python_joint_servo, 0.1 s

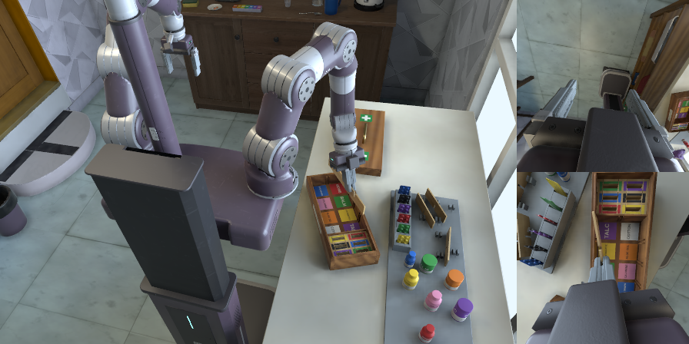R joints 26 26 48 97 135 -29 -18, 266 -377 126, -33 -22 -92, -57 82 1, 3. L joints 7 29 5 92 0 55 -7, 493 244 338, 0 0 -100, 0 -100 0, 94. Torso joints 814. Base. Camera -572 -387 1045, 65 24 -72, 28 -96 -7
right.servo_j([0.459, 0.448, 0.833, 1.694, 2.352, -0.510, -0.313])
right.gripper.move(0.003)
left.servo_j([0.129, 0.504, 0.081, 1.599, 0.000, 0.958, -0.129])
left.gripper.move(0.094)
torso.move(0.814)
base.move(0.000, 0.000, 0.000)

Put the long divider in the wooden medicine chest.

right.servo_j([0.463, 0.443, 0.853, 1.723, 2.417, -0.493, -0.243])
right.gripper.move(0.000)
base.move(0.000, 0.000, 0.001)
